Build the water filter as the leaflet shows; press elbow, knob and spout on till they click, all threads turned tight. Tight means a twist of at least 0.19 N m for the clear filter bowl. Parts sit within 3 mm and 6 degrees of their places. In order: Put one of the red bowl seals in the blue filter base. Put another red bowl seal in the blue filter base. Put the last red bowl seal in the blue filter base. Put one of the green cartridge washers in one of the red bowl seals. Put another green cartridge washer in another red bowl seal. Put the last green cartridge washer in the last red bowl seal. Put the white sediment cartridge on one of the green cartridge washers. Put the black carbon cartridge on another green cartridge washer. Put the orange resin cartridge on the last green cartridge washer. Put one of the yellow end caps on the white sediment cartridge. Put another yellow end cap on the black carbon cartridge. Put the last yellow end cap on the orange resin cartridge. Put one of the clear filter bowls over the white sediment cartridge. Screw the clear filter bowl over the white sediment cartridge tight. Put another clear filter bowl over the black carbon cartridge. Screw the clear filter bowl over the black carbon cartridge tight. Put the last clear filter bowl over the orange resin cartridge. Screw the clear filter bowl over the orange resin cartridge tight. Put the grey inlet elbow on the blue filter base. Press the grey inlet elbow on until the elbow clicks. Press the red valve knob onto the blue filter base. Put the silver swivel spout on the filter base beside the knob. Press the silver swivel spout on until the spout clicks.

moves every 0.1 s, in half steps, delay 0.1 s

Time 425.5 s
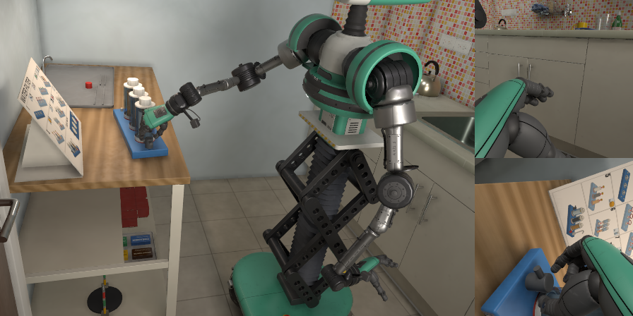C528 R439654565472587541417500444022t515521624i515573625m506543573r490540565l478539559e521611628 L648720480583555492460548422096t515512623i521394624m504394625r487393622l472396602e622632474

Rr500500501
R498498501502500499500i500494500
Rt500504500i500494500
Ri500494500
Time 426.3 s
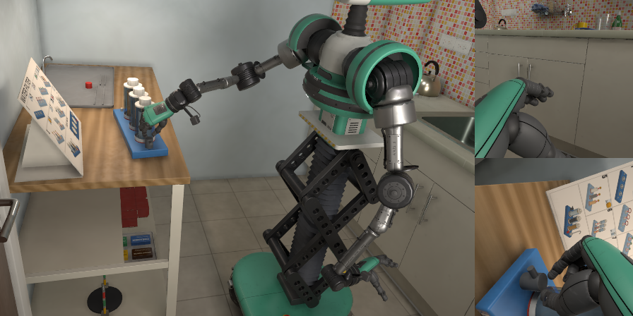C528 R439652565472587541417501444006t515530624i516560626m506544574r490540566l478539559e520610628 L648720480583555492460548422096t515512623i521394624m504394625r487393622l472396602e622632474

Rt500504500i501494500
R503500501t500504500i501494499
R503500501498502501500t500504500i501495499
Rt500504500
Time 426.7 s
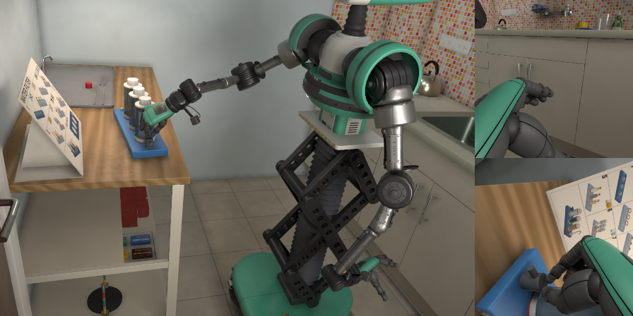C528 R439652565472587541417500444000t515535624i517552625m506544574r490540566l478539559e520610629 L648720480583555492460548422096t515512623i521394624m504394625r487393622l472396602e622632474

R500498500t500504500
Rt500505500
Rt500505500
R500500500t500503500
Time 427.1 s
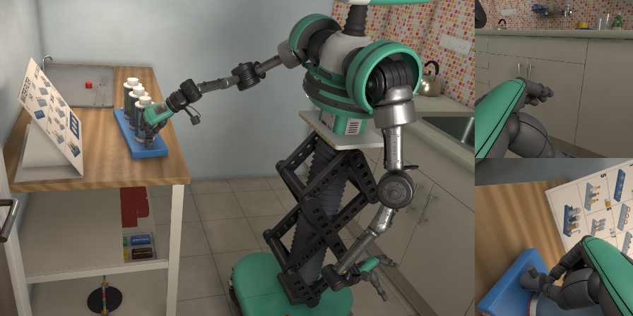C528 R439652565472587541417500444000t515539625i517551625m506544574r490540566l478539559e521610629 L648720480583555492460548422096t515512623i521394624m504394625r487393622l472396602e622632474

R500504500500498500500t500505498i500495498m500500499r500500499
R500508500m500500497r500500497l501500498
R500512500
R500514500t501506498i501494498m500500497r500500497l500500497
